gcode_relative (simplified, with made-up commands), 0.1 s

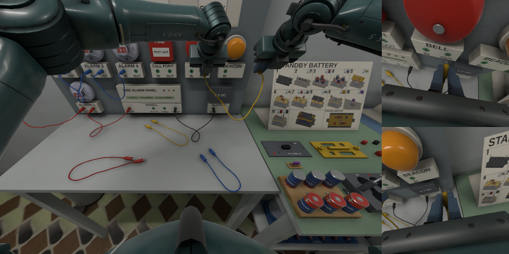R 586 -233 277, 71 0 -70, -1 -100 0, 12. L 635 -52 251, 71 0 -70, -1 -100 0, 11. Base. Head 0 40. Camera 114 0 413, 77 0 -64, 0 -100 0

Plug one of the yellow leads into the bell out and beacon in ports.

T1 G91 G1 X0.0 Y0.0 Z0.0 A0.0 B0.0 C0.0 S0.0
T2 G91 G1 X4.9 Y-0.5 Z-0.6 A0.0 B0.0 C0.3 S0.0
